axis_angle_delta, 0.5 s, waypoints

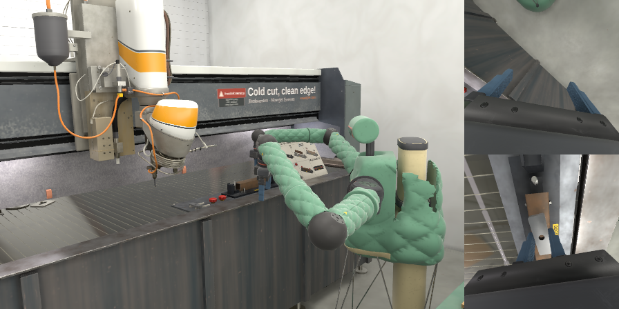R 711 -439 127, 0 0 -100, -93 36 0, 27. L 479 372 194, 10 -18 -98, 1 98 -18, 110. Base. Camera 90 1971 613, 31 -94 -15, -95 -31 -3

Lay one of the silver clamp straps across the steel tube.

right position: -3.9 -8.3 -0.9; rotation: 0.02 -0.02 -1.00 7.7; gripper: 0.0
left position: 0.0 -0.1 0.1; rotation: -0.71 0.35 0.61 0.9
base: 0.0 0.0 0.0
